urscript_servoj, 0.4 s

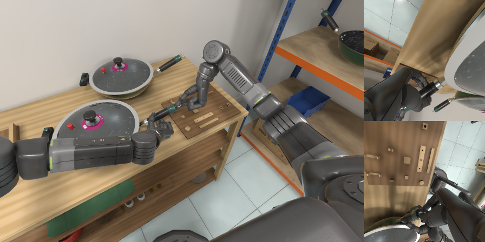R joints 48 34 -30 76 79 -106 141, 510 -203 154, 15 88 -45, -44 -35 -83, 0, tips 14 40 124, 17 49 125, 6 45 64, -10 43 57, -22 41 52. L joints 75 8 -112 92 8 -51 -53, 520 -110 106, 97 -25 -2, 13 44 89, 24, tips 15 -27 124, 24 -66 125, 7 -65 125, -10 -43 55, -22 -42 51. Torso joints 383. Base. Head -22 50. Camera 64 -31 631, 59 -24 -77, -38 -93 0
servoj([0.8416, 0.5977, -0.5233, 1.3332, 1.3826, -1.8439, 2.4528]) # right
rq_move(255) # right
set_thumb([0.014, 0.040, 0.124]) # right
set_index([0.017, 0.049, 0.125]) # right
set_middle([0.006, 0.045, 0.064]) # right
set_ring([-0.010, 0.043, 0.057]) # right
set_little([-0.022, 0.041, 0.052]) # right
servoj([1.3154, 0.1367, -1.9597, 1.6102, 0.1467, -0.8844, -0.9216]) # left
rq_move(192) # left
set_thumb([0.015, -0.027, 0.124]) # left
set_index([0.024, -0.066, 0.125]) # left
set_middle([0.007, -0.065, 0.125]) # left
set_ring([-0.010, -0.043, 0.055]) # left
set_little([-0.022, -0.042, 0.051]) # left
set_torso([0.383])
set_base([0.000, 0.000, 0.0000])
set_head([-0.3847, 0.8712])

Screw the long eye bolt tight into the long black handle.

servoj([0.8572, 0.6172, -0.5644, 1.3321, 1.4141, -1.8180, 2.4561]) # right
rq_move(236) # right
set_thumb([0.015, 0.029, 0.124]) # right
set_index([0.015, 0.064, 0.125]) # right
set_middle([0.006, 0.044, 0.072]) # right
set_ring([-0.010, 0.040, 0.064]) # right
set_little([-0.022, 0.040, 0.056]) # right
rq_move(231) # left
set_thumb([0.015, -0.042, 0.120]) # left
set_index([0.023, -0.060, 0.124]) # left
set_middle([0.006, -0.055, 0.121]) # left
set_ring([-0.010, -0.043, 0.056]) # left
set_little([-0.021, -0.042, 0.051]) # left
